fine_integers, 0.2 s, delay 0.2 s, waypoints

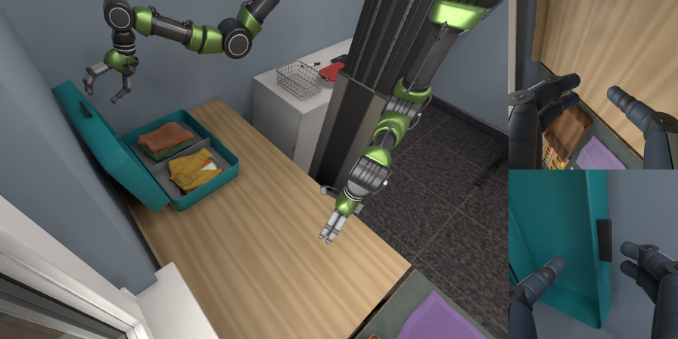R 780 -373 453, 76 5 -65, 65 4 76, 60, tips 0 -39 146, 12 38 147, -12 38 147. L 441 321 223, 58 13 -80, -75 -30 -59, 29, tips 0 24 146, 12 -23 147, -12 -23 147. Base. Camera 850 454 942, -41 -49 -77, -79 61 3
77973,-37278,45300,16669,17665,8139,5967,0,-3907,14570,1152,3770,14701,-1151,3772,14690,44105,32070,22265,-21360,14965,-5826,2948,0,2400,14571,1151,-2255,14662,-1152,-2260,14686,0,0,0

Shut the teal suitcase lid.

81782,-37193,42849,16966,18028,7864,5842,0,-3860,14574,1152,3770,14601,-1152,3672,14690,44127,32059,22239,-21344,14966,-5802,2888,0,2353,14564,1152,-2194,14652,-1151,-2243,14660,-67,16,0
